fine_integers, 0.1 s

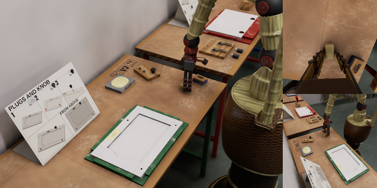R 467 -109 34, -1 0 -100, 27 -96 0, 48. Base. Camera -229 1390 1189, 45 -67 -60, -83 -55 -1
46685,-10904,3391,-31110,-4324,161,4797,0,0,0

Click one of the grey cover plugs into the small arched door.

46723,-10966,4419,-31107,-4320,164,4797,1,-1,0
